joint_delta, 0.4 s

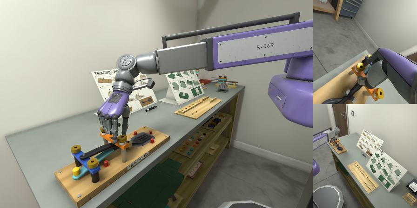R joints -23 82 130 37 -74 -83, 576 348 114, 0 0 -100, -13 99 0, 17, tips 15 23 122, 15 73 123, 6 36 87, -9 31 78, -18 32 70. Torso joints 704. Base. Camera 283 664 358, 43 -84 -32, -89 -46 -1

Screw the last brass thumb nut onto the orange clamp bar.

R494496489501507502490t500508500i500496500m500499500r500500500l500500500 B500500500
